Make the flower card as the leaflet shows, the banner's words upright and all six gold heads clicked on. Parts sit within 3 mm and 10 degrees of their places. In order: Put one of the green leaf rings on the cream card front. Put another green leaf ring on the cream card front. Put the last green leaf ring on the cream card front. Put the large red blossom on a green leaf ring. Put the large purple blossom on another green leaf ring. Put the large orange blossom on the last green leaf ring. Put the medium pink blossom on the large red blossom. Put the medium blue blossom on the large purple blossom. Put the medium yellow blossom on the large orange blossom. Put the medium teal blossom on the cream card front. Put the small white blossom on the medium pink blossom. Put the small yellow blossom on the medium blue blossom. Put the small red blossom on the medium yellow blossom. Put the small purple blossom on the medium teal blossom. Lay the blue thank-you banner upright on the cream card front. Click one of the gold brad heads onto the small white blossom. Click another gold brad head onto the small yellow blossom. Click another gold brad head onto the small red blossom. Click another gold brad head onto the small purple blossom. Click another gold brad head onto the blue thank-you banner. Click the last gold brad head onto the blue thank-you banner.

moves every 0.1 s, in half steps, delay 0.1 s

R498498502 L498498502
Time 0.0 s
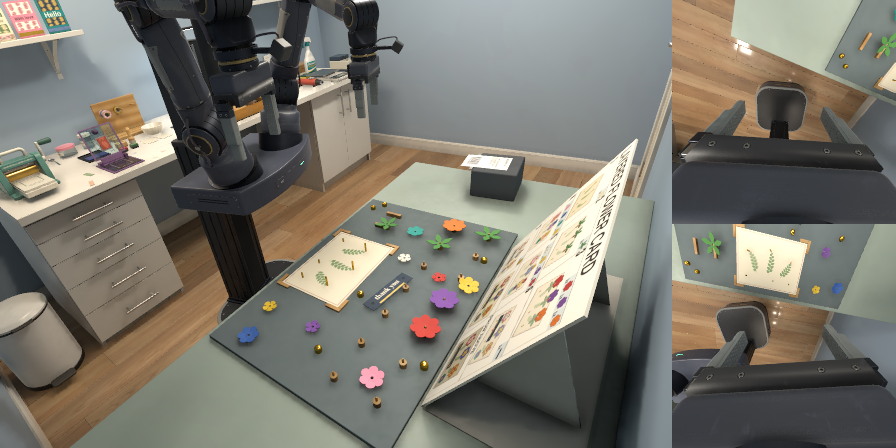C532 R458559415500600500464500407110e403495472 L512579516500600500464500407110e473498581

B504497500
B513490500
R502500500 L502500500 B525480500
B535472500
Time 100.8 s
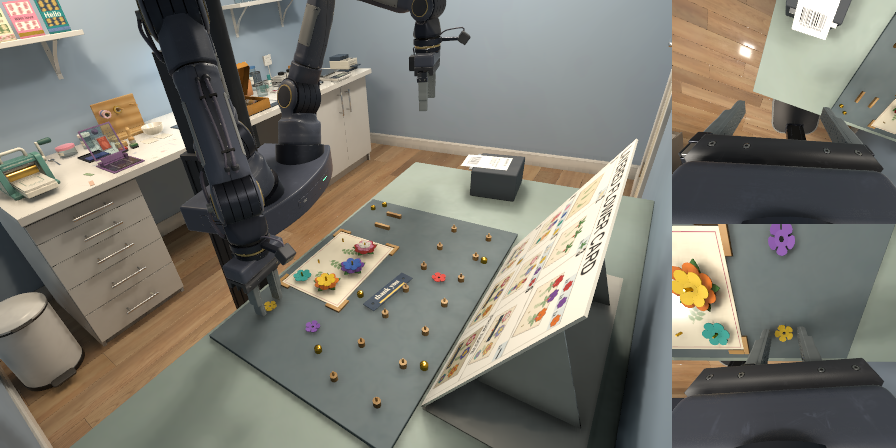C532 R451629387500600500448500415038e436503423 L551579515500600500464500407110e494497563

hold
hold
R498498502500500500486
hold
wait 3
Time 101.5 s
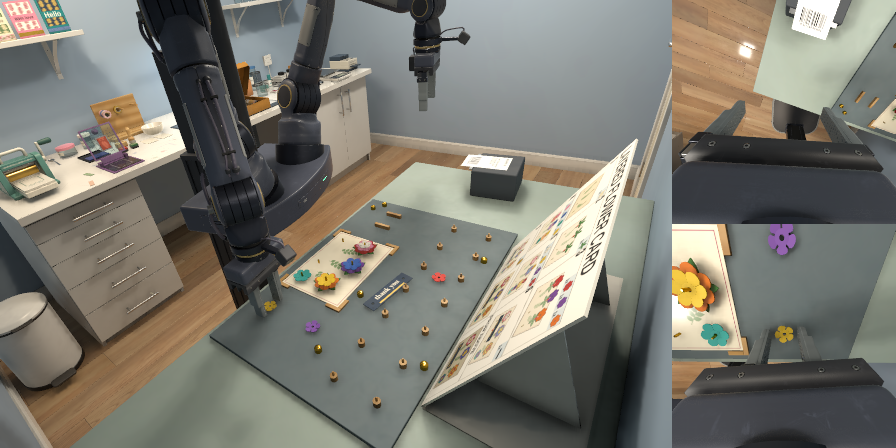C532 R451630387500600500448500415037e436503422 L551579515500600500464500407110e494497563

hold
R500488502
R500468502
R511452507500508500500
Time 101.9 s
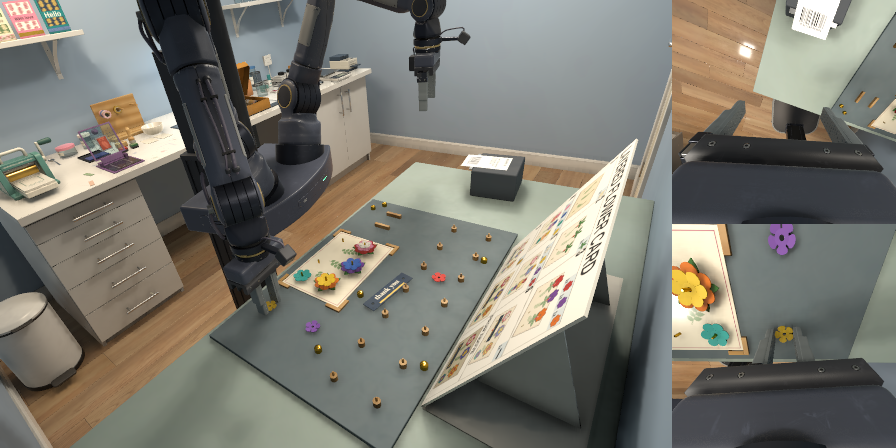C532 R451629387500600500448500415026e435502423 L551579515500600500464500407110e494497563

R534448521500522500500
R559456535500534500500
R580466547500536500500
R590478552500536500500
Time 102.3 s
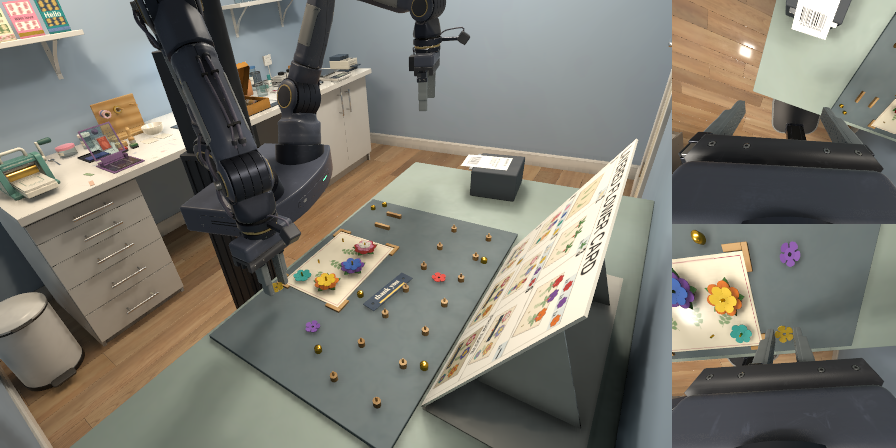C532 R458620391500600500437500423026e432498430 L551579515500600500464500407110e494497563

R596486555500538500500
R594498555500538500500
R596506555500538500500e574508525
R582514547500538498500
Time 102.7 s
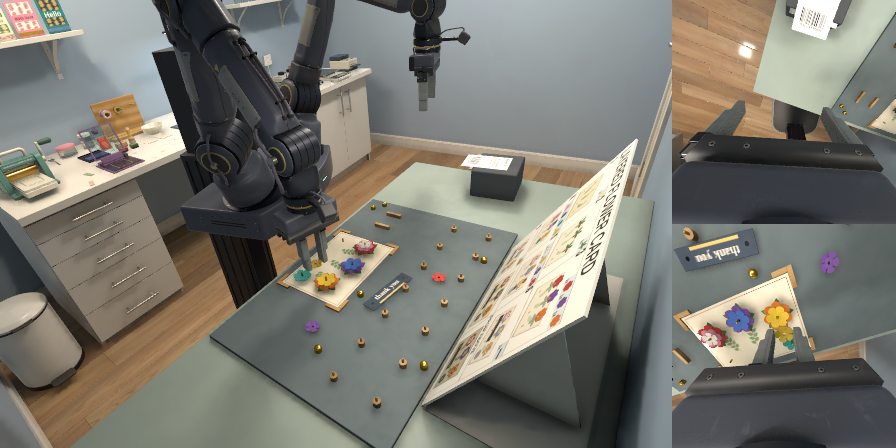C532 R477617401500600500419499442026e440498434 L551579515500600500464500407110e494497563

R561516536500538498500
R536516523500530498500
R519514512
R507510507
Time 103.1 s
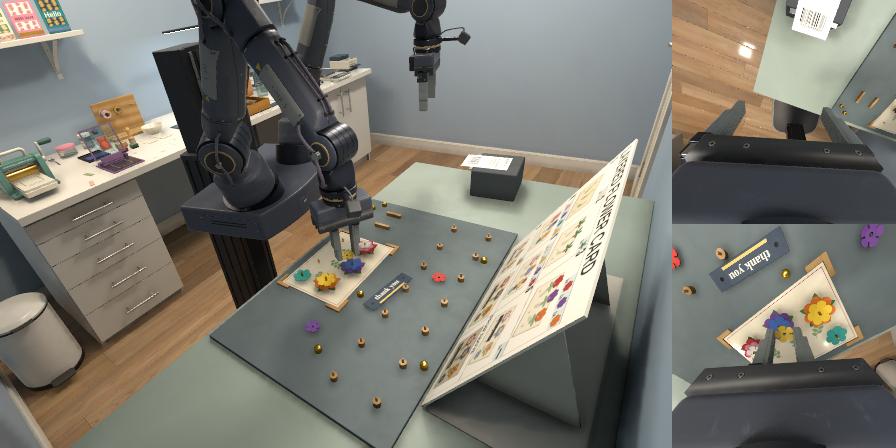C532 R491620409500600500407499464026e453500439 L551579515500600500464500407110e494497563

hold
hold
hold
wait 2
R500502500
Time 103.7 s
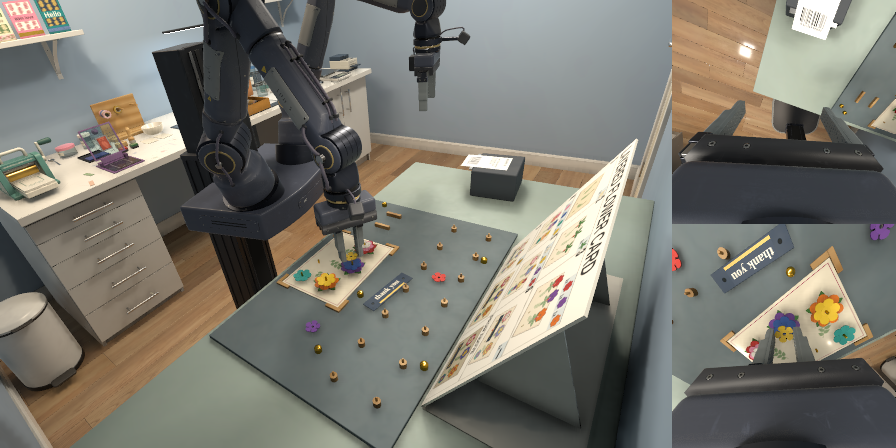C532 R492622410500600500406500465026e454500439 L551579515500600500464500407110e494497563

R498506500500496500500
R498510500
R498510500
R498510500
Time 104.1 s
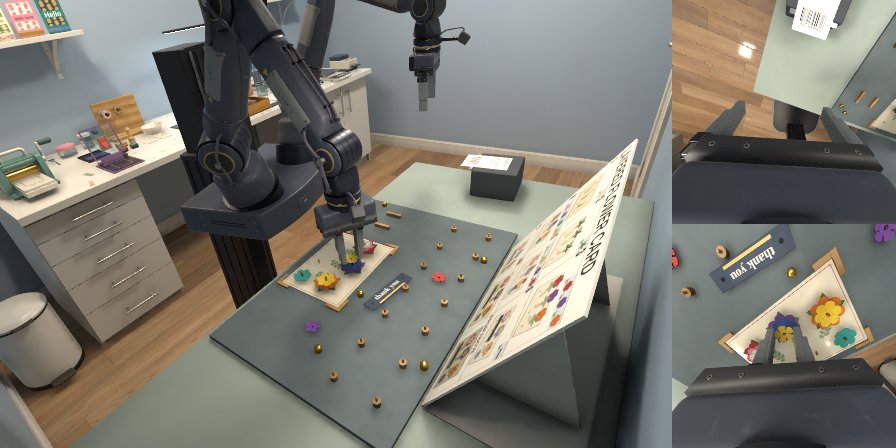C532 R492623409500600500407500463026e455501438 L551579515500600500464500407110e494497563

R498510500
R498512502
hold
hold
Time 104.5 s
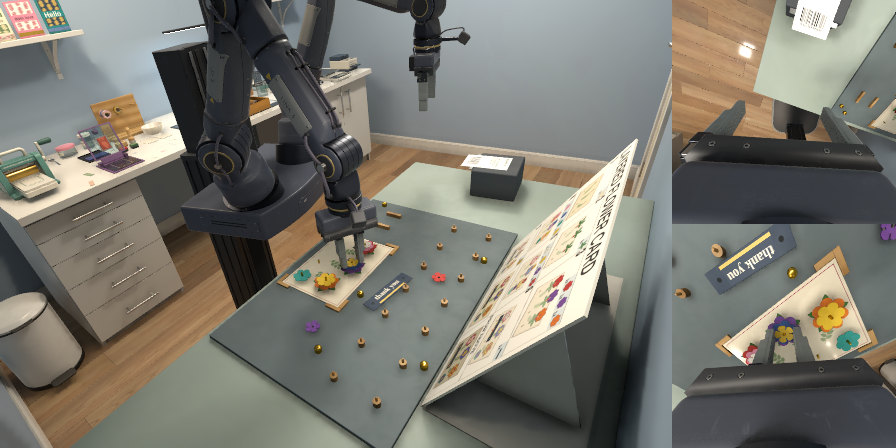C532 R492626409500600500407500463026e457502437 L551579515500600500464500407110e494497563

hold
hold
R498498500500500500512
hold
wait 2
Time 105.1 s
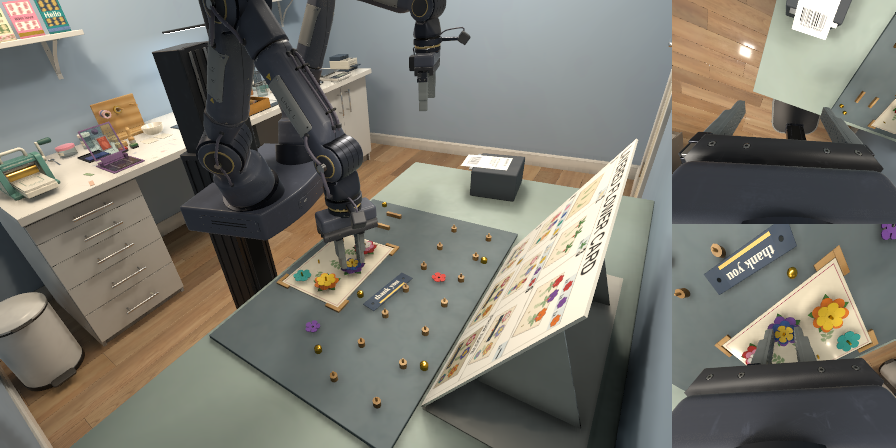C532 R492626409500600500407500463036e457502437 L551579515500600500464500407110e494497563

R498494502
R500484502
R510472499500494500500
R535466491500482500500
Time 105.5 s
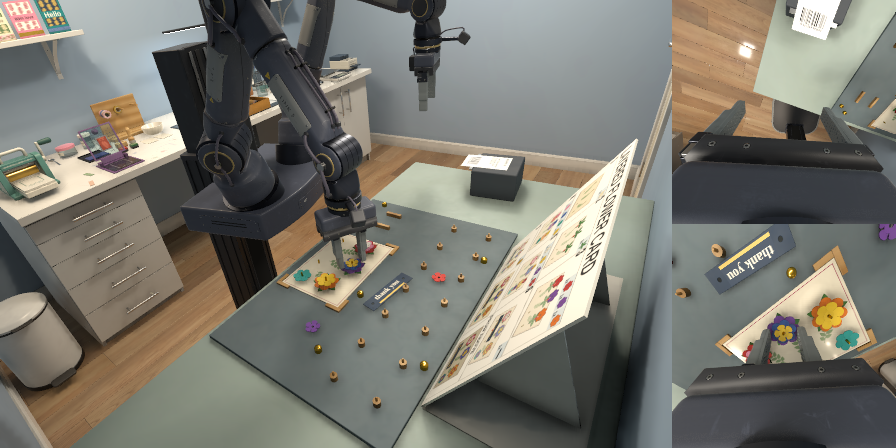C532 R492624409500600500407500464038e456502437 L551579515500600500464500407110e494497563

R560466481500472500500
R581474475500468500500
R591486474500466500500
R597494474500466500500
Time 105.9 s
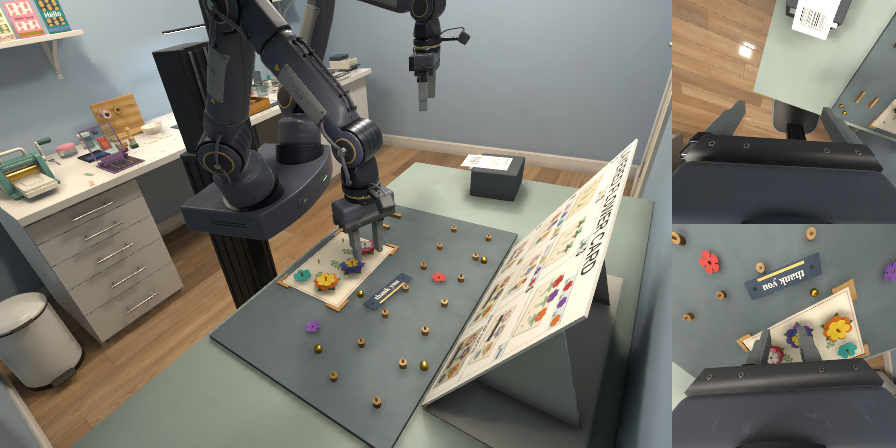C532 R503618406500600500414500448038e458503437 L551579515500600500464500407110e494497563

R597502472500468500500
R595510472500468500500
R582516477500468498500
R564520484500468498500
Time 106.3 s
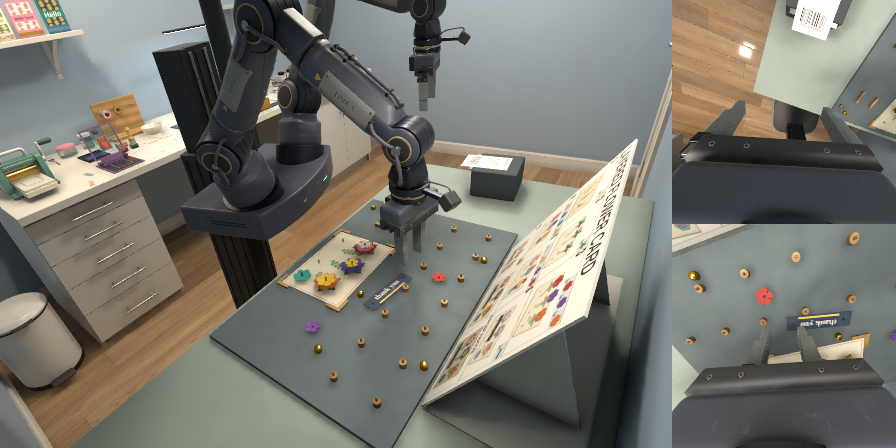C532 R524618400499600500429499429038e471512433 L551579515500600500464500407110e494497563

R537518489498474498500
R521516494
R510510497
R502506500500500500500
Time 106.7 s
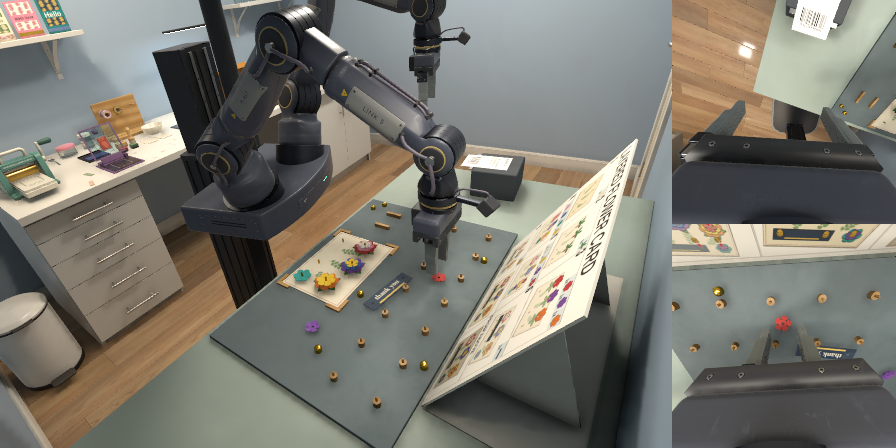C532 R534622397500600500443500418038e477520430 L551579515500600500464500407110e494497563

R500500500
hold
hold
hold
R498510500
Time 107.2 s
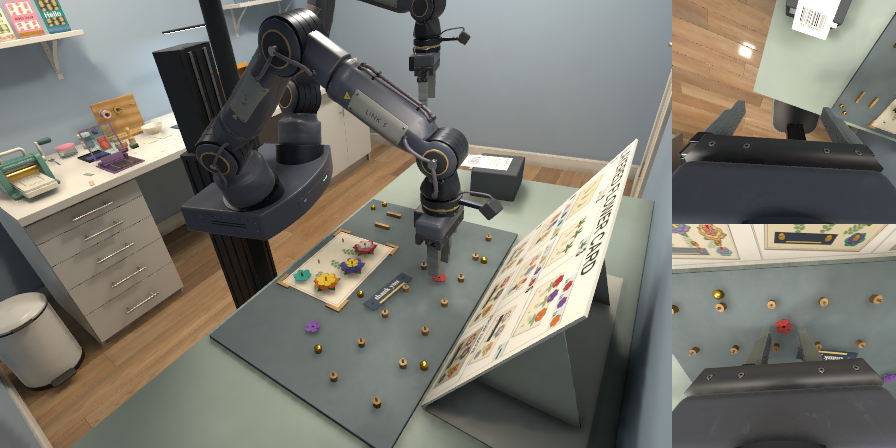C532 R534623397500600500443500418038e478521430 L551579515500600500464500407110e494497563

R498522500
R498528500
R500524502
R500518502
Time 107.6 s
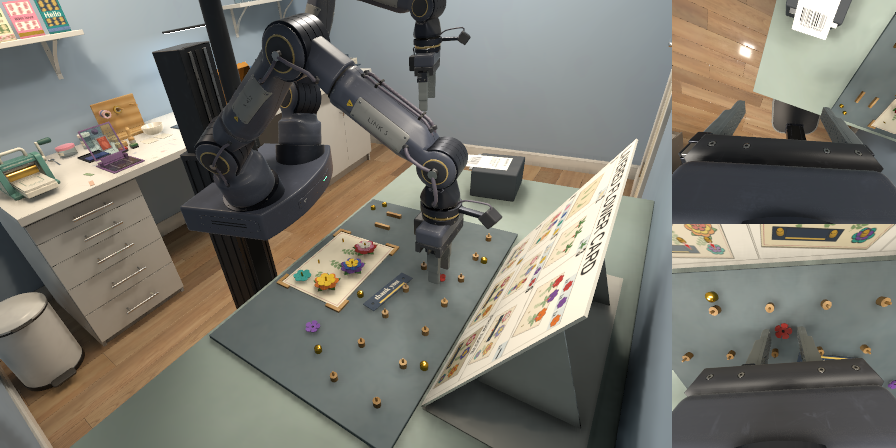C532 R534628396499600500443500418038e479523429 L551579515500600500464500407110e494497563

R498510502
hold
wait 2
R500498500500500498486
hold
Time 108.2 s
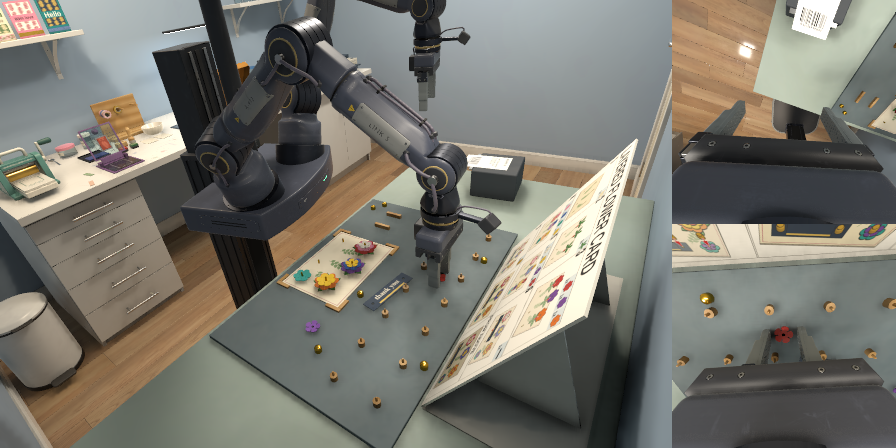C532 R534630396500600500443500418038e480524428 L551579515500600500464500407110e494497563

R498498502500500500500
R498498502
hold
hold
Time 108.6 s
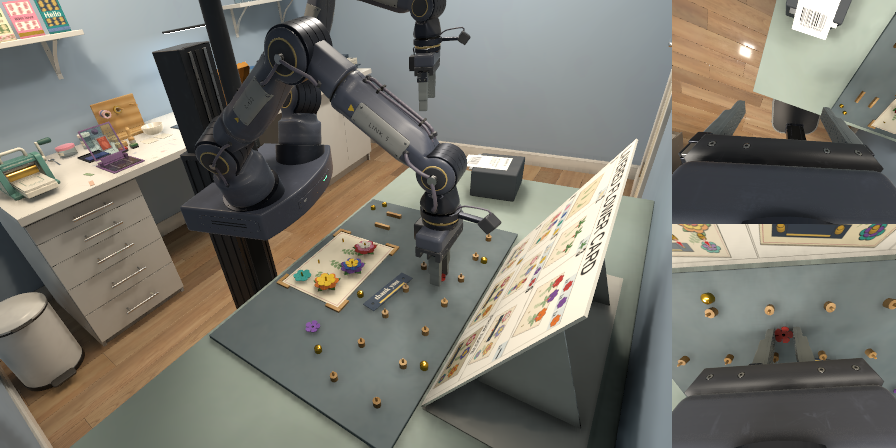C532 R534630397500600500443500418026e480524428 L551579515500600500464500407110e494497563

R498488500
R498468500
R484452503
R459450504
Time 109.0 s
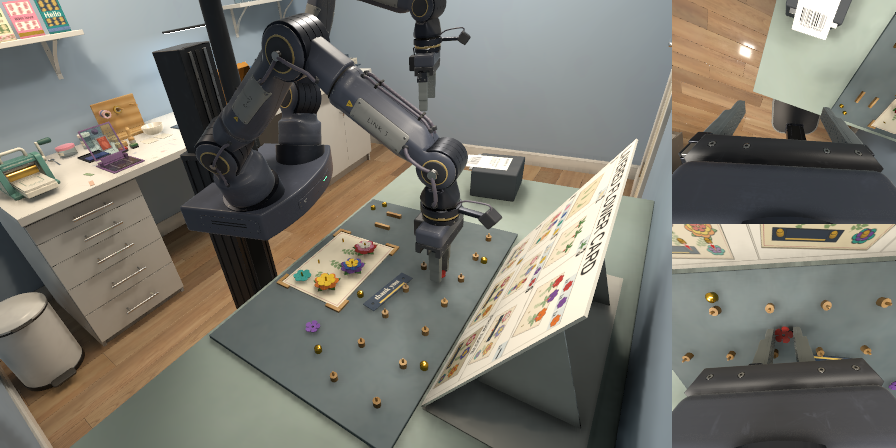C532 R534626396500600500443500418026e479523429 L551579515500600500464500407110e494497563

R431458504
R411466502
R399476503
R393484505500498500500
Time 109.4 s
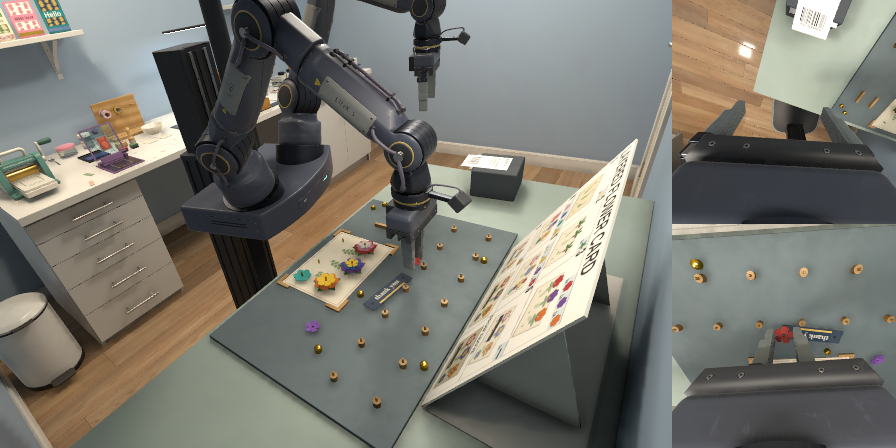C532 R520618397500600500443500418026e469513430 L551579515500600500464500407110e494497563

R393492505
R393496503
R395502505
R395508505
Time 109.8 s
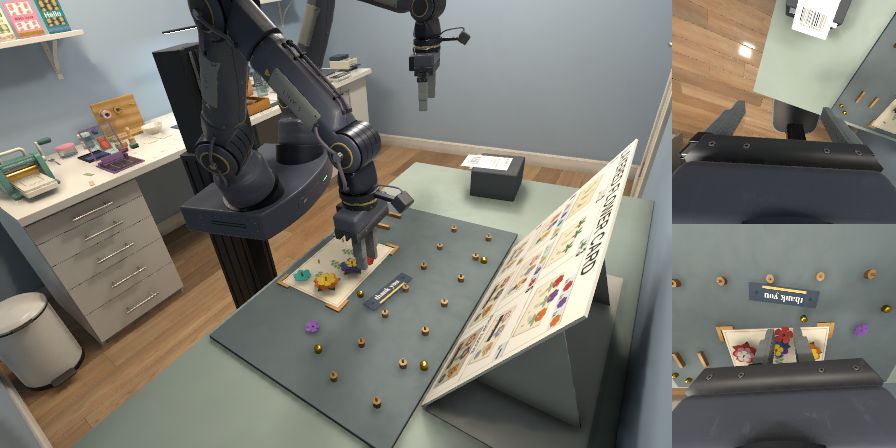C532 R497617398501600500444500417026e453504430 L551579515500600500464500407110e494497563

R409514504500498502500
R431516504
R458516502
R474512502
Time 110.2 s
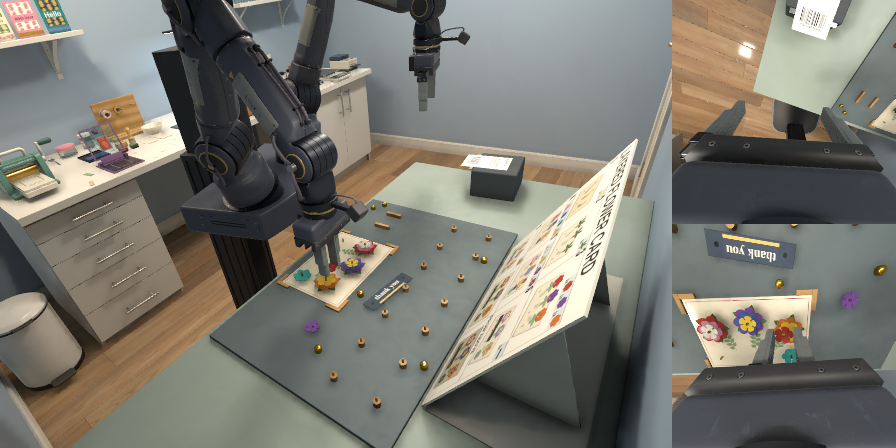C532 R481620399500600500445500417026e443500430 L551579515500600500464500407110e494497563

R486508501
hold
R498500502
R500500502
hold
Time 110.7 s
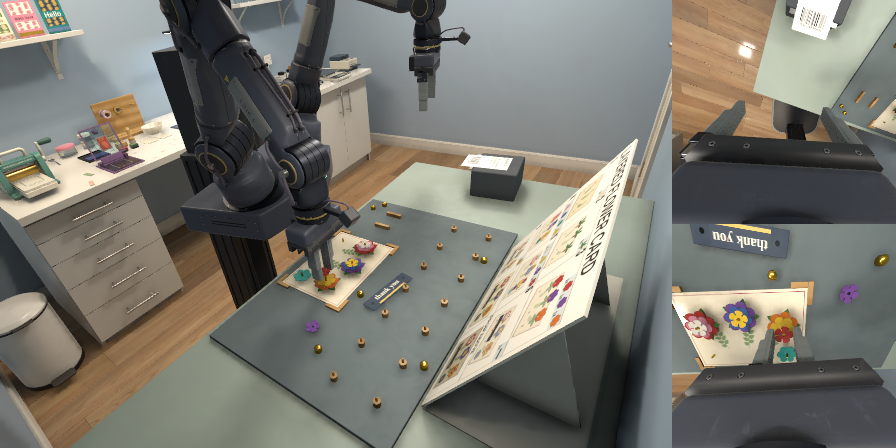C532 R478622399500600500445500417026e442500429 L551579515500600500464500407110e494497563

hold
hold
R500500502
R502504500
R502508500
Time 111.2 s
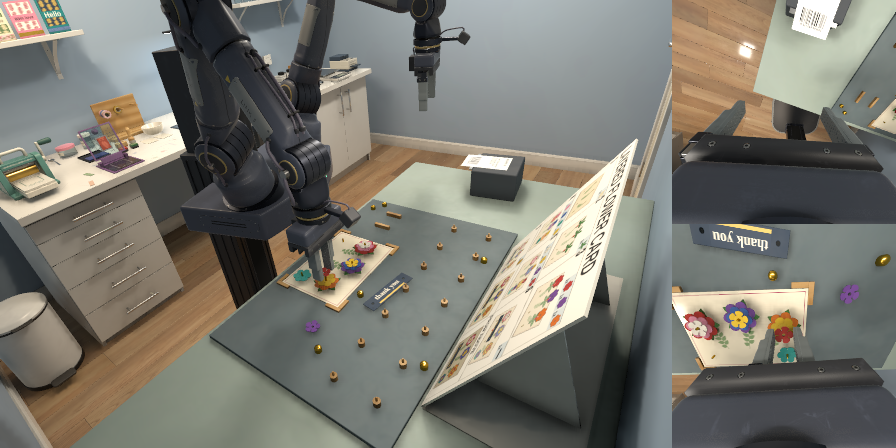C532 R479622399500600500445500417026e443501429 L551579515500600500464500407110e494497563

R500510500
R500510502
R498510502
R498510502
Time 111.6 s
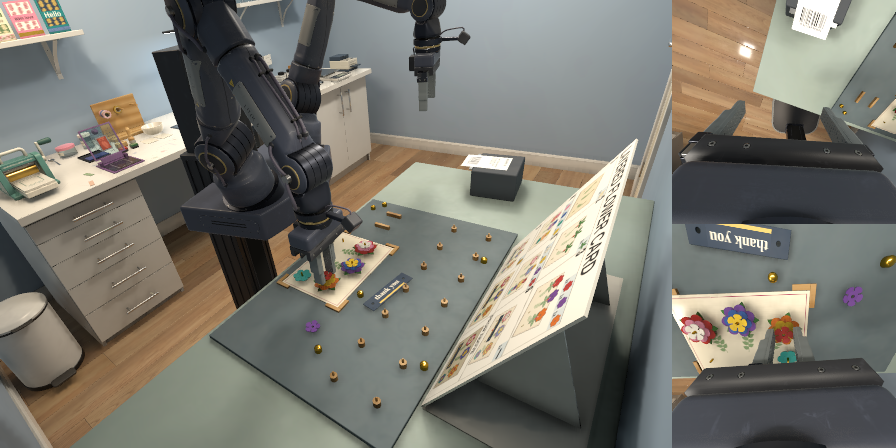C532 R479624399500600500445500417026e445502428 L551579515500600500464500407110e494497563

R498508502
hold
hold
R498498502500500500512
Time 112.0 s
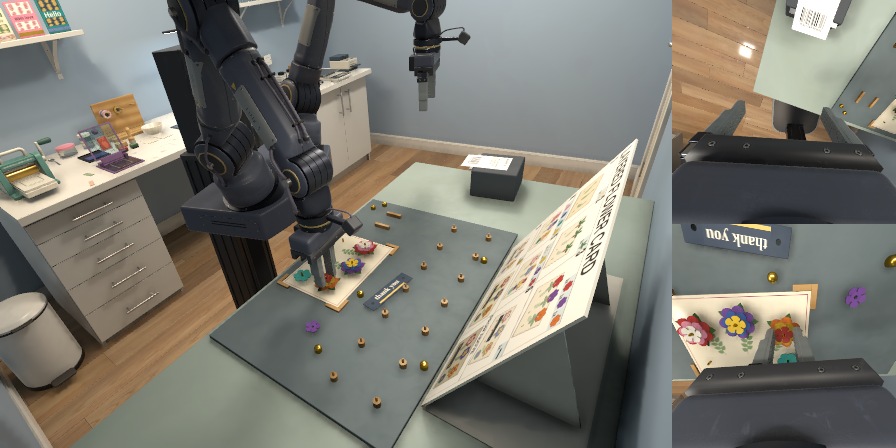C532 R479626399500600500445500417026e446502428 L551579515500600500464500407110e494497563

hold
hold
hold
R500498500
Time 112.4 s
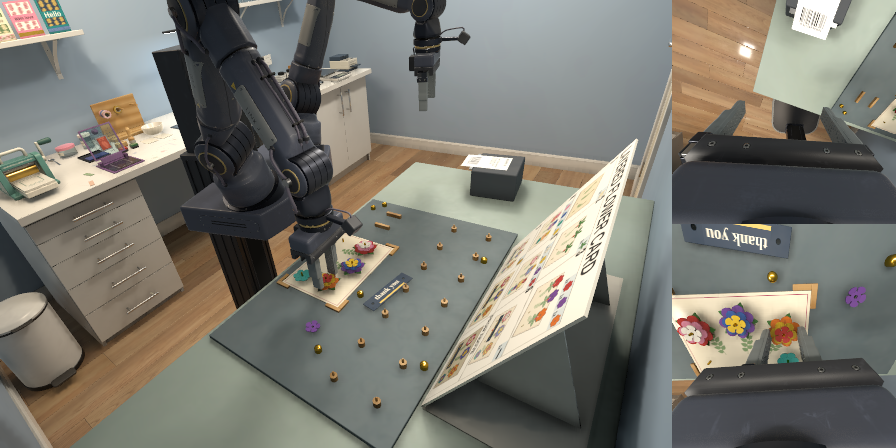C532 R479626399500600500445500417038e446502428 L551579515500600500464500407110e494497563

R500490500
R498478500
R495466486500494498500
R493462467500486498500
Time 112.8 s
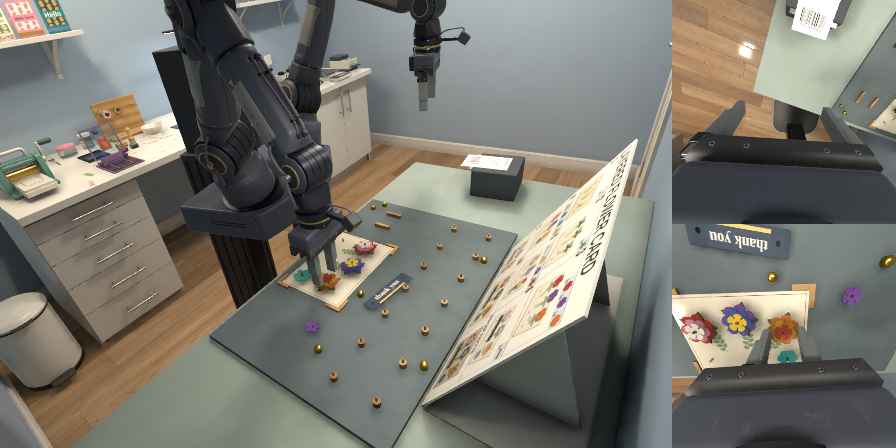C532 R479623398500600500445500417038e444501428 L551579515500600500464500407110e494497563

R487468445500480500500
R482478430500478500500
R481494422500480500500
R483506422500480500500
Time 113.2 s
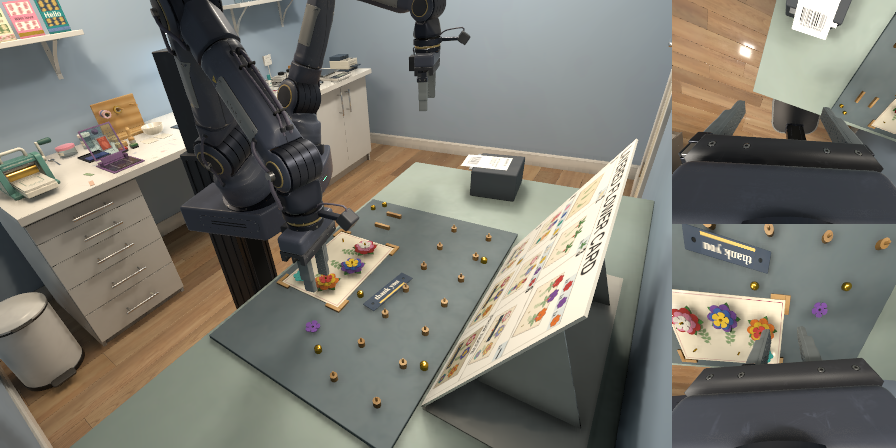C532 R476617386500600500457500410038e440501427 L551579515500600500464500407110e494497563

R486518436500480500500
R488522455498482500500
R492522473498486500500
R495516486
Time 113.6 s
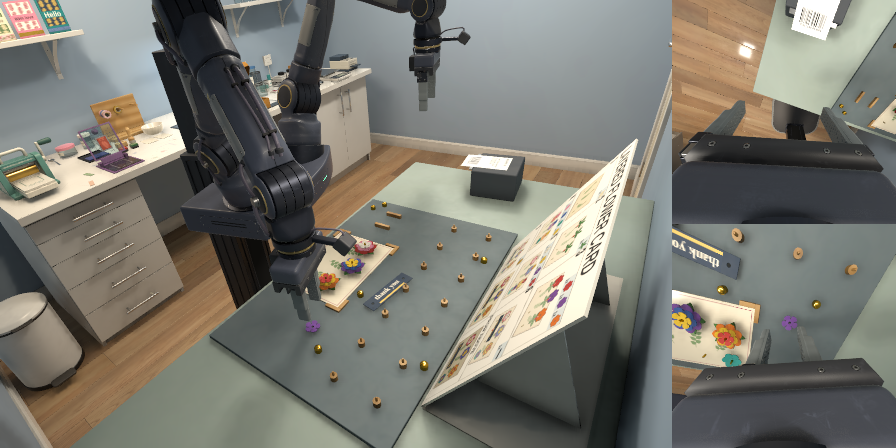C532 R473621373500600500470500405038e442506419 L551579515500600500464500407110e494497563

R496510496
hold
hold
hold
hold
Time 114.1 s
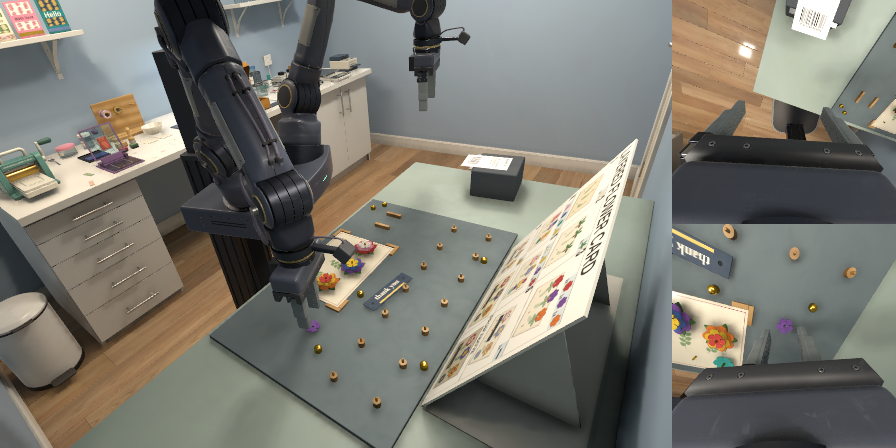C532 R473623372500600500471500404038e443508417 L551579515500600500464500407110e494497563

R500510500
R502522500e521512492
R502528500
R500524500
R498516502
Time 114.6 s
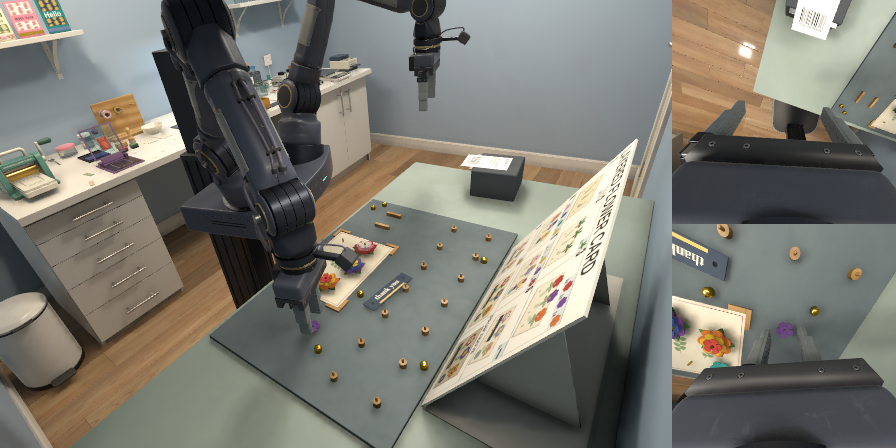C532 R473627372500600500471500404038e446510416 L551579515500600500464500407110e494497563

R498510502
hold
hold
hold
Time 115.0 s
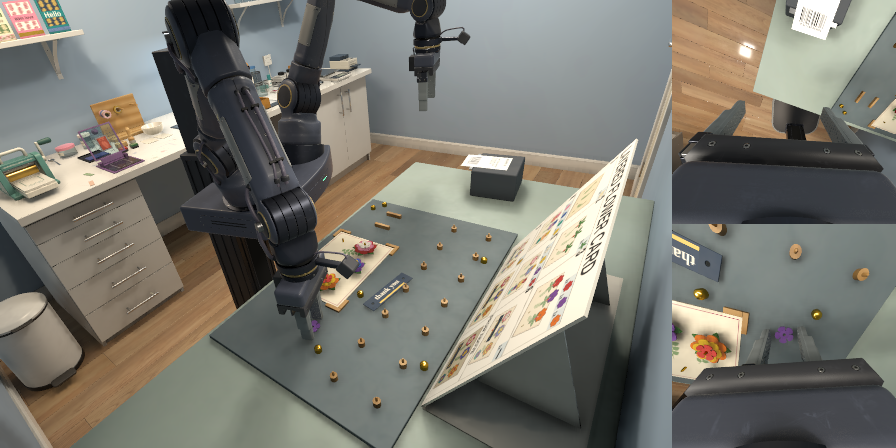C532 R473630372500600500471500404038e447511415 L551579515500600500464500407110e494497563

R498498502500500500486
hold
hold
R500498502
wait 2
R498486502
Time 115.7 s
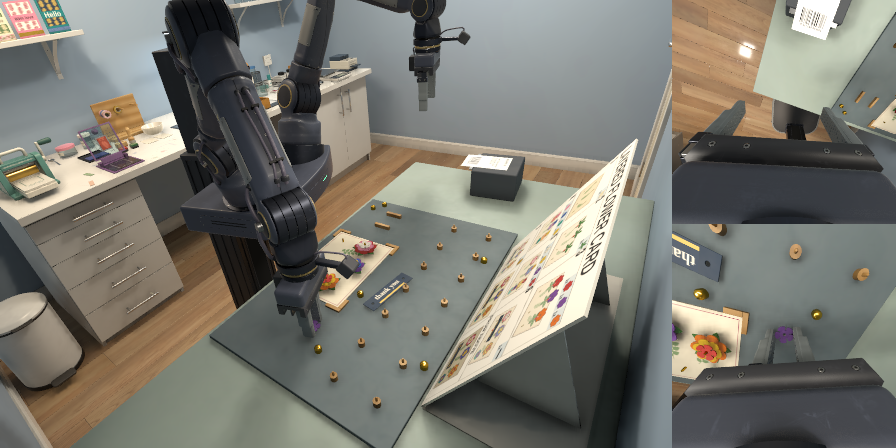C532 R473630372500600500471500404026e447511415 L551579515500600500464500407110e494497563

R498466502
R497452512500506500500
R493450530500518500500
R489456553500526500500
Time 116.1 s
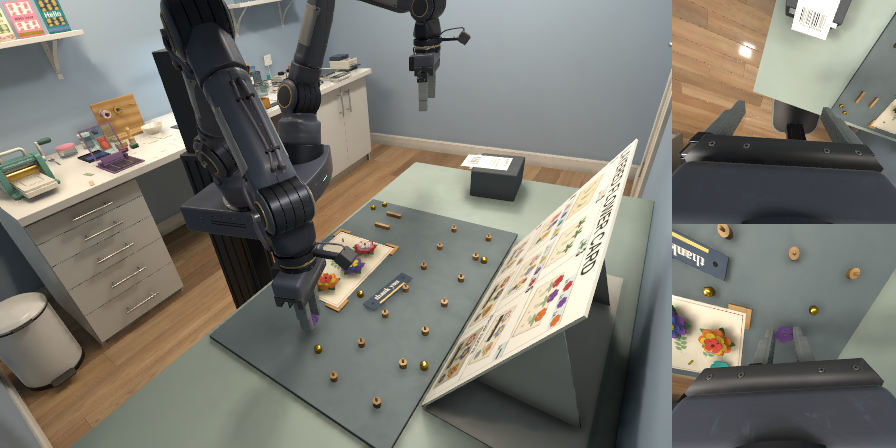C532 R473625372500600500470500405026e445508417 L551579515500600500464500407110e494497563

R483464573500530500500
R480476585500530500500
R478486588500530500500
R478498586500530500500
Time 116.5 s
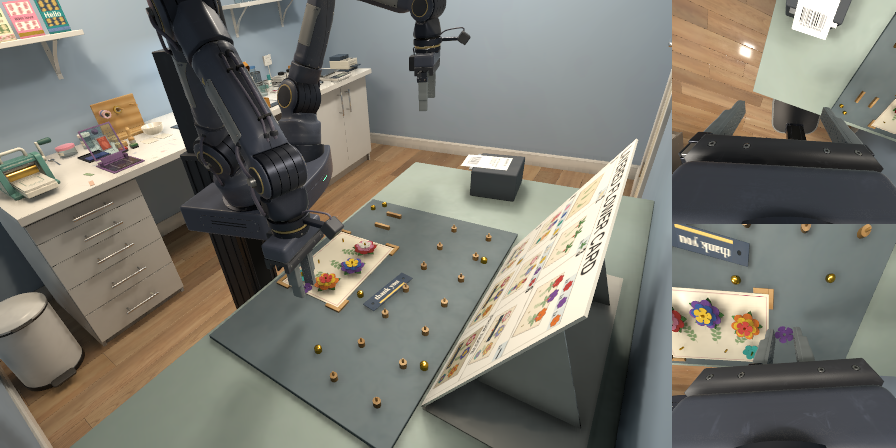C532 R470617386500600500451500413026e437500427 L551579515500600500464500407110e494497563

R478508588502530500500
R481518575502530500500
R487522555500530500500
R493524532500524500500
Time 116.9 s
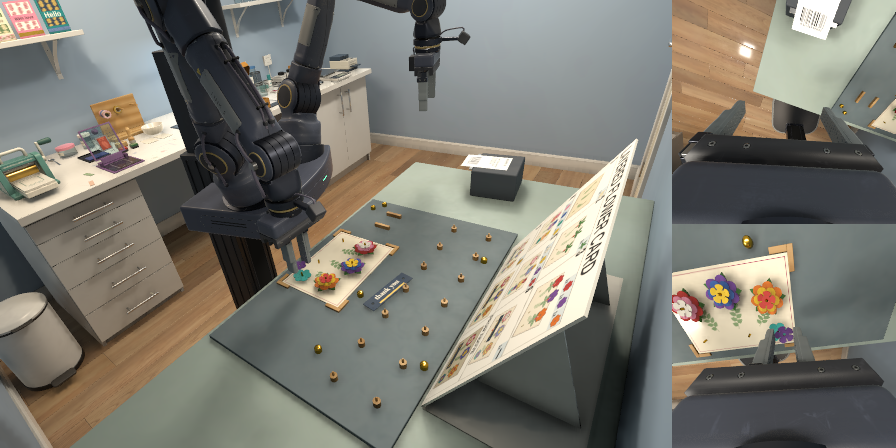C532 R466619403500600500434500425026e432497433 L551579515500600500464500407110e494497563

R495524516
R498518504
R500508500
hold
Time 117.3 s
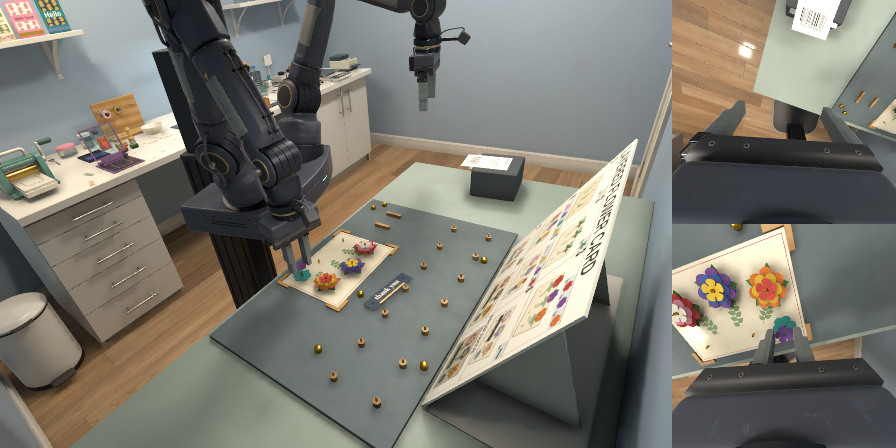C532 R466624407500600500426500433026e435497433 L551579515500600500464500407110e494497563

R498498502500500500500
hold
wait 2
R500502500
R500506500500502500500
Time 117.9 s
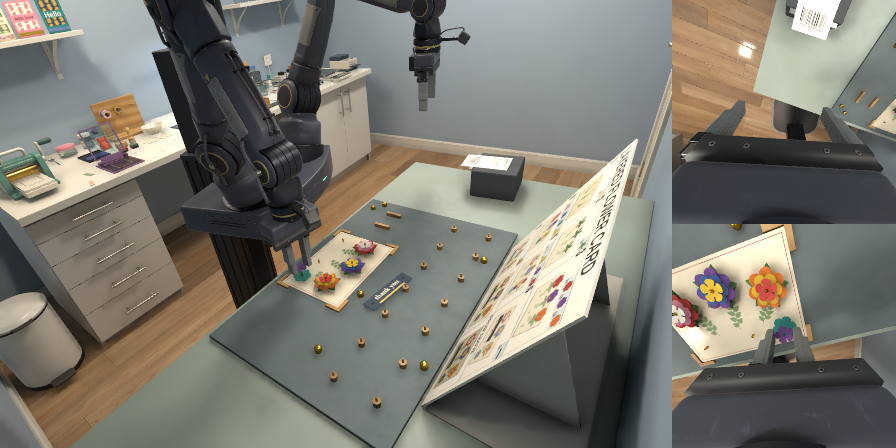C532 R466624407500600500426500433026e435497433 L551579515500600500464500407110e494497563

R500510500
R500510500
R498512502
R498510502
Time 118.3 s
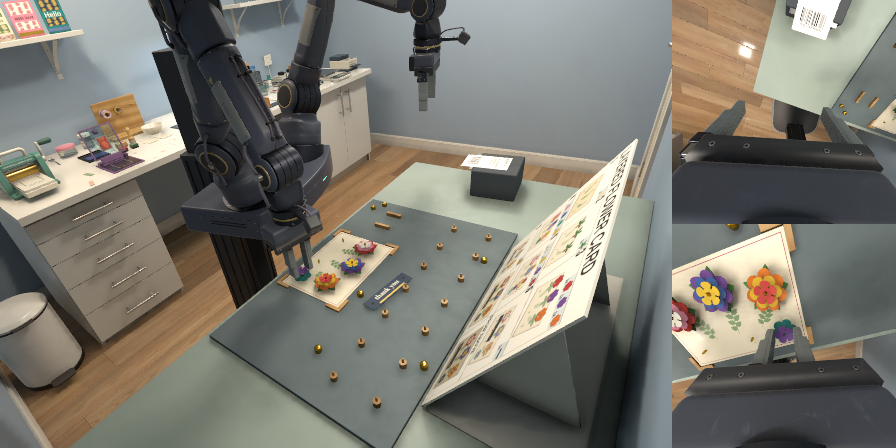C532 R466626407500600500425500433026e438498432 L551579515500600500464500407110e494497563

R498510502
R500506502
hold
hold
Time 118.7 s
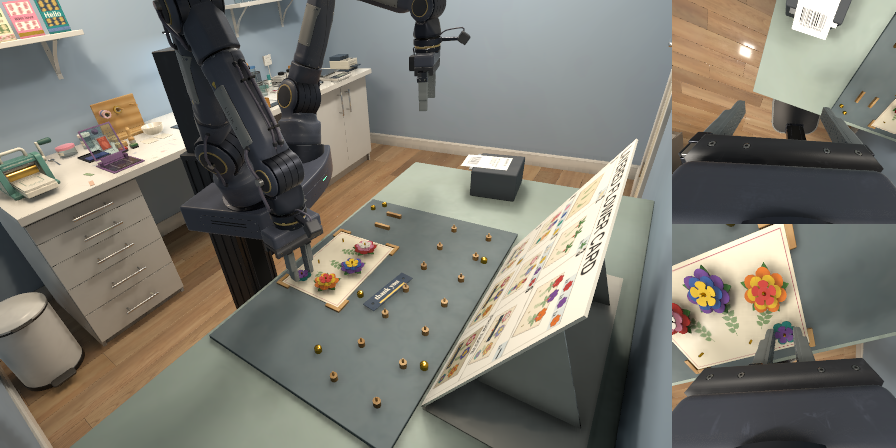C532 R466628407500600500425500433026e440499430 L551579515500600500464500407110e494497563

R498500500500500500514
hold
hold
hold
hold
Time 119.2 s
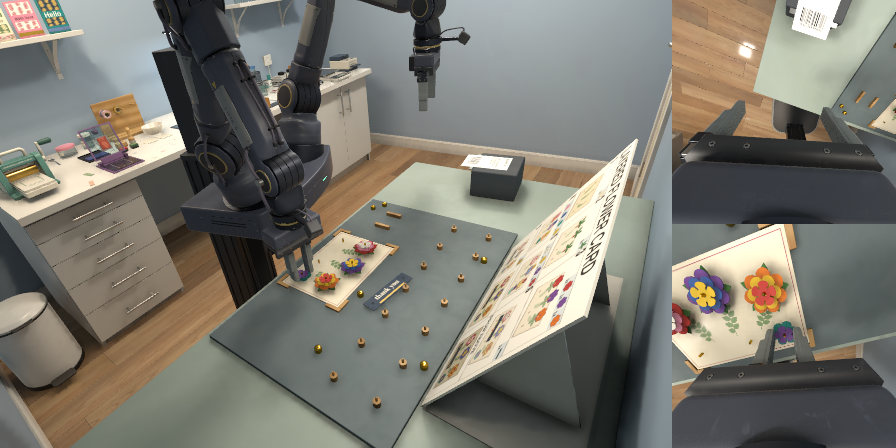C532 R466628407500600500425500433026e440499430 L551579515500600500464500407110e494497563

hold
R500496502
R500486502
R500476500500498500500
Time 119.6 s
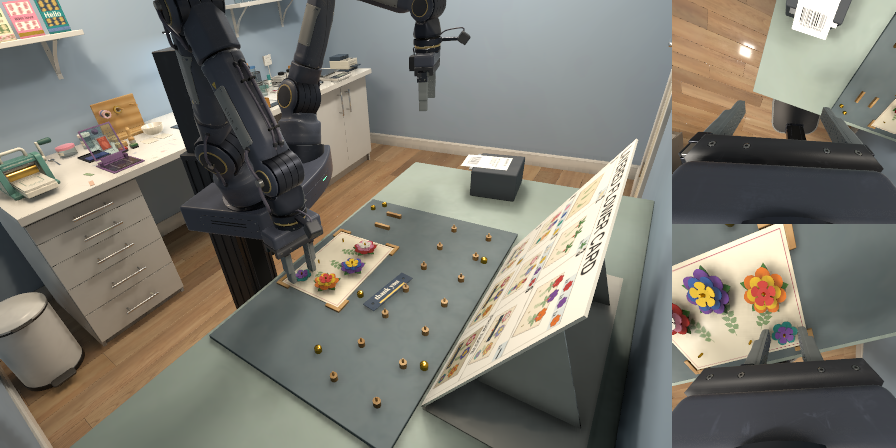C532 R466628407500600500425500434040e440499430 L551579515500600500464500407110e494497563

R512470497500478500500
R529466491500454500500
R546468484500438500500
R554472479500436500500
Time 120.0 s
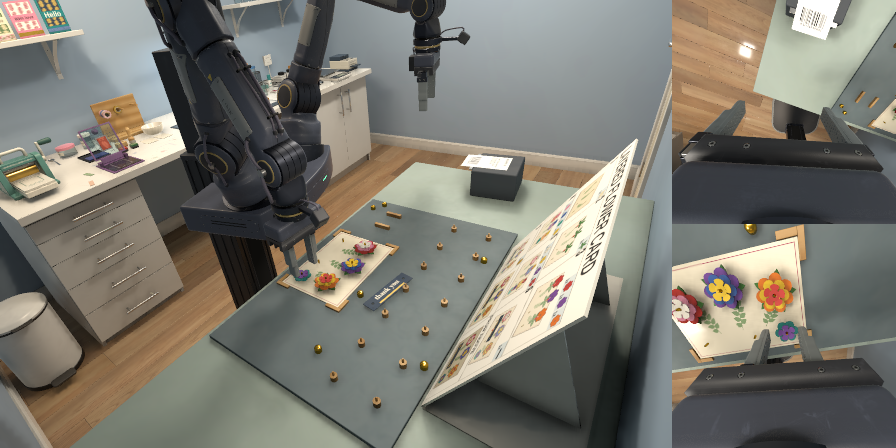C532 R469623406500600500437500423040e436498432 L551579515500600500464500407110e494497563

R560480477500436500500
R564486478500436500500
R564492478500438500500
R566494478500438498500
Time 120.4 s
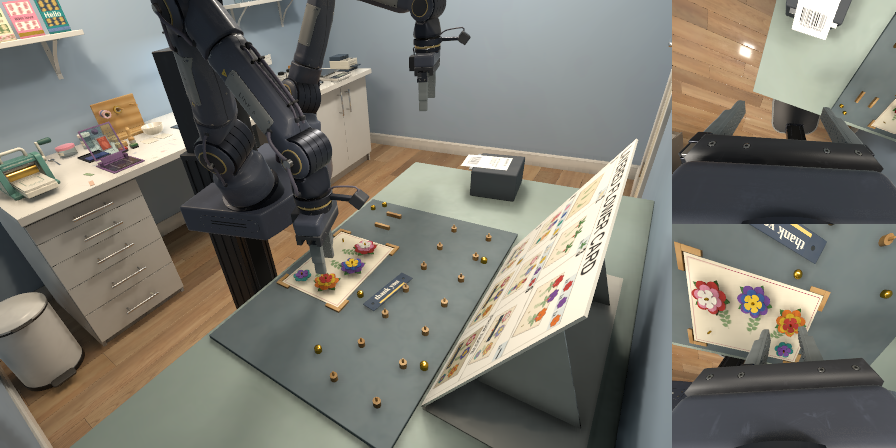C532 R481618401499600500478500402040e440500429 L551579515500600500464500407110e494497563

R566498478498438498500
R564502478498438500500
R566506476500436500500
R562510475500438498500
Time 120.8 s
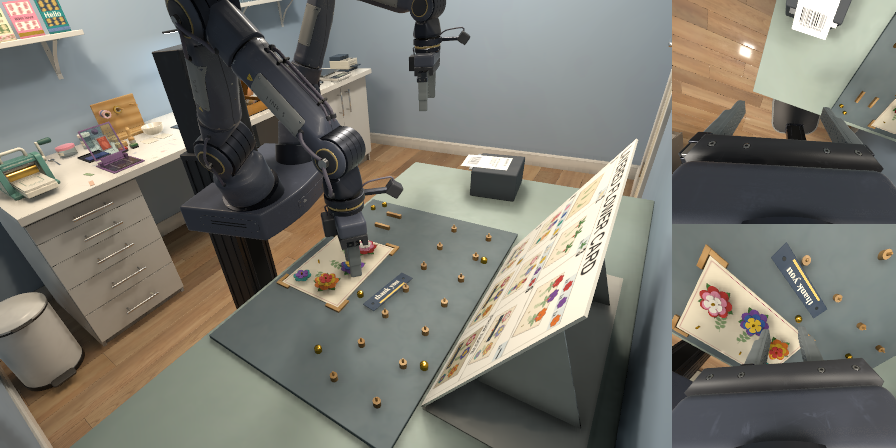C532 R495618396500600500524500403040e447504425 L551579515500600500464500407110e494497563

R554516481500436498500
R543520486498438500500
R529518491498458500500
R516512495
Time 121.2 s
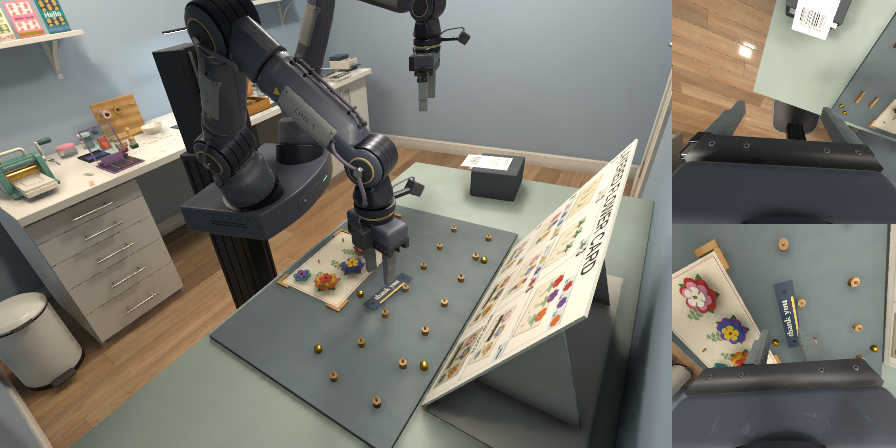C532 R507621391499600500564501423040e455511419 L551579515500600500464500407110e494497563

R506506499
hold
hold
hold
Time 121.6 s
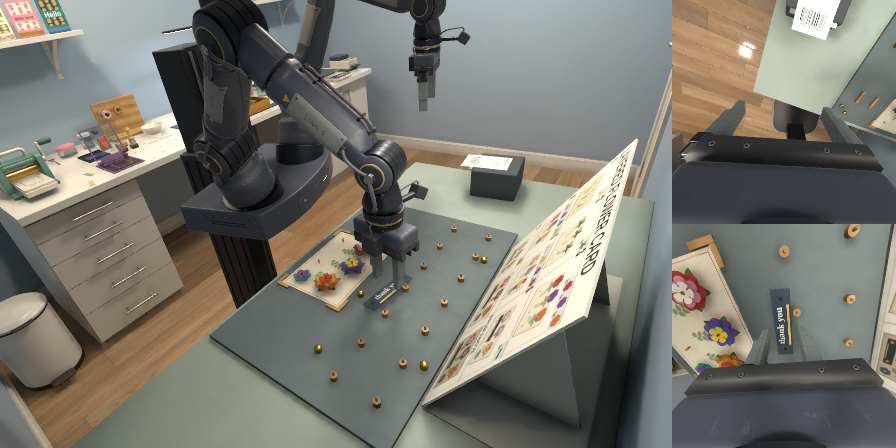C532 R509623390500600500569500428040e457513418 L551579515500600500464500407110e494497563

hold
R498506502
R498512502
R496518502
R498518502
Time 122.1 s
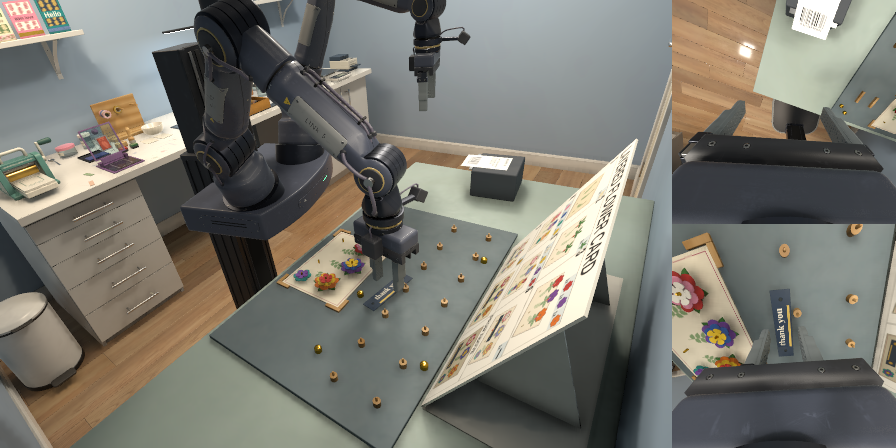C532 R509625390500600500569500428040e457514417 L551579515500600500464500407110e494497563

R498520502
R500520502
R500516502
R500508502
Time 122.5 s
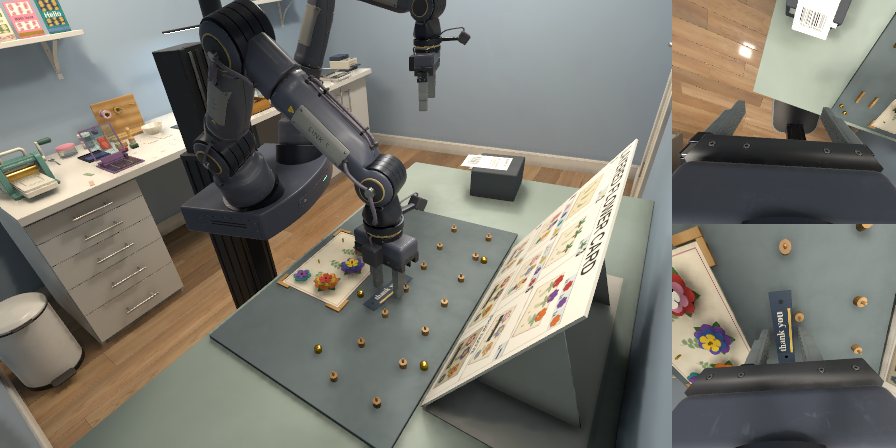C532 R509630391500600500569500428040e459516416 L551579515500600500464500407110e494497563

R498502502
hold
hold
R498498502500500500485
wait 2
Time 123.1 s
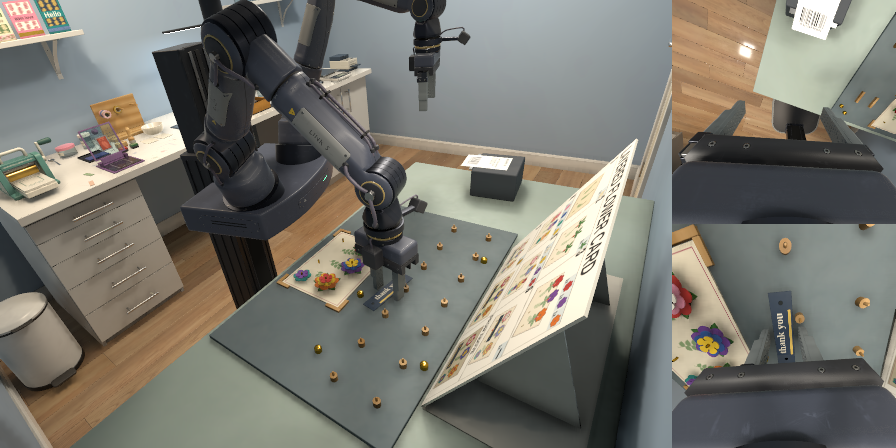C532 R509631391500600500569500428040e459516416 L551579515500600500464500407110e494497563

hold
hold
hold
R500488500
R500466500
